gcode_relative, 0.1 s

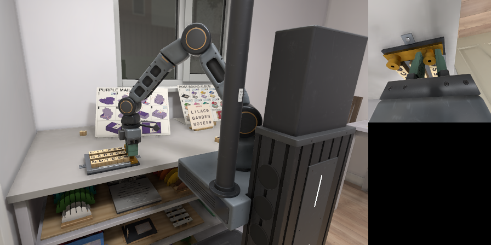R 311 339 790, -1 0 -100, -100 2 1, 26. Base. Camera -454 525 1119, 85 -47 -26, -48 -88 3

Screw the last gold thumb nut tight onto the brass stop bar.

G91 G1 X-0.4 Y0.4 Z0.0 A0.1 B0.0 C-0.5 S41.0
